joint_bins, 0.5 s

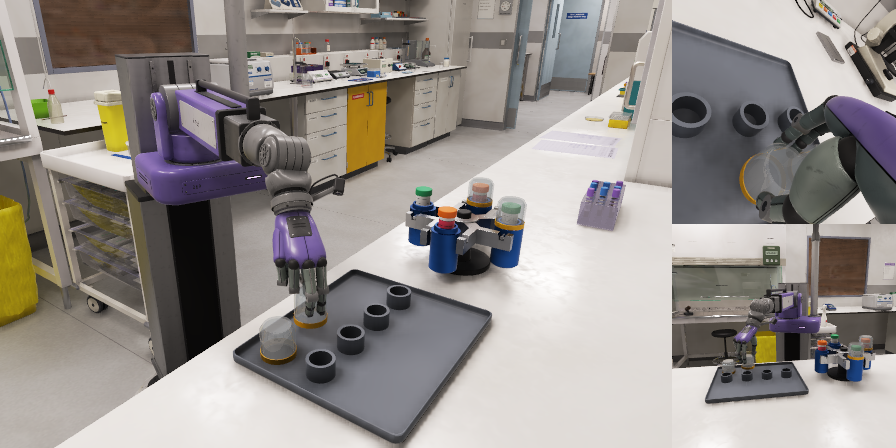R joints 2 89 64 -12 -54 20, 705 -42 61, 0 0 -100, 95 -32 0, 45, tips 15 16 122, 24 75 123, 6 77 123, -8 30 74, -17 31 66. Torso joints 672. Base. Camera 1284 -375 454, -78 51 -37, 55 84 0

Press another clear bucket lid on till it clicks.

98 150 109 112 99 156 82 128 128 127 128 128 128 128 128 128 128 127 125 128 127 124 128 128 128 128
